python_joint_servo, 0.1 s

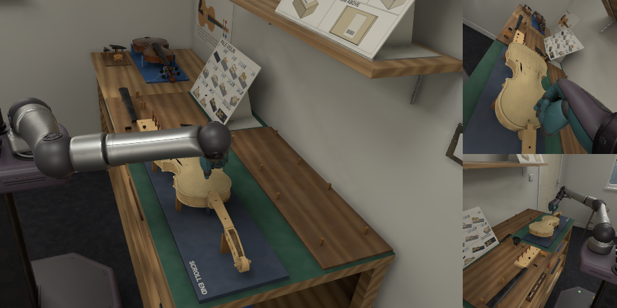R joints 78 80 95 60 -40 94 -83, 499 -311 143, 6 10 -99, 34 93 12, 0, tips 21 44 81, 18 46 124, 6 44 74, -10 40 66, -22 39 60. Torso joints 626. Base. Camera 169 -1175 775, 36 78 -52, 92 -37 8
arm.servo_j([1.366, 1.396, 1.654, 1.044, -0.698, 1.632, -1.444])
arm.gripper.move(0.000)
arm.move_thumb(0.021, 0.044, 0.081)
arm.move_index(0.018, 0.046, 0.124)
arm.move_middle(0.006, 0.044, 0.074)
arm.move_ring(-0.010, 0.040, 0.066)
arm.move_little(-0.022, 0.039, 0.060)
torso.move(0.626)
base.move(0.000, 0.000, 0.000)

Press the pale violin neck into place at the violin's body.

arm.servo_j([1.449, 1.420, 1.671, 1.096, -0.700, 1.499, -1.320])
arm.move_index(0.017, 0.048, 0.124)
arm.move_little(-0.022, 0.038, 0.060)
torso.move(0.627)
